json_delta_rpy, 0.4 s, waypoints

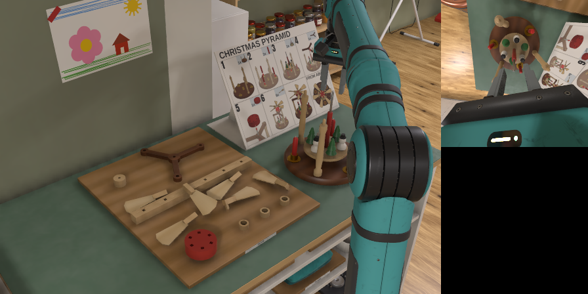R 373 -577 239, 0 0 -100, 100 8 0, 37. Camera -6 620 848, 43 -72 -55, -86 -52 0

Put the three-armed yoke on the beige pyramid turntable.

{"arm": {"position": {"x": 80.8, "y": 45.0, "z": 44.5}, "rotation": {"roll": 0.1, "pitch": -0.1, "yaw": -5.4}}}
